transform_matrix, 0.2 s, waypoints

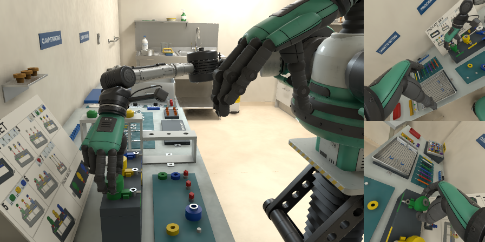R 552 77 157, 0 0 -100, 22 98 0, 47, tips 15 15 124, 24 77 125, 6 77 126, -10 40 66, -21 39 59. L 324 275 378, 0 0 -100, -100 0 0, 96, tips 15 12 123, 21 -106 124, 4 -106 125, -13 -107 122, -28 -104 102. Base. Camera 476 653 483, -11 -94 -32, -99 11 2
right matrix: -0.976 0.216 0.002 0.552 0.216 0.976 0.003 0.077 -0.001 0.004 -1.000 0.157; gripper: 0.047; thumb: 0.015 0.015 0.124; index: 0.024 0.077 0.125; middle: 0.006 0.077 0.126; ring: -0.010 0.040 0.066; little: -0.021 0.039 0.059
left matrix: 0.001 -1.000 -0.003 0.324 -1.000 -0.001 -0.002 0.275 0.002 0.003 -1.000 0.378; gripper: 0.096; thumb: 0.015 0.012 0.123; index: 0.021 -0.106 0.124; middle: 0.004 -0.106 0.125; ring: -0.013 -0.107 0.122; little: -0.028 -0.104 0.102
base: 0.000 0.000 0.000

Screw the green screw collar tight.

right matrix: -0.976 0.216 0.002 0.552 0.216 0.976 0.003 0.076 -0.001 0.004 -1.000 0.156; gripper: 0.038; thumb: 0.015 0.020 0.124; index: 0.024 0.072 0.125; middle: 0.006 0.071 0.126; ring: -0.010 0.040 0.065
left matrix: 0.001 -1.000 0.000 0.324 -1.000 -0.001 0.001 0.276 -0.001 0.000 -1.000 0.378
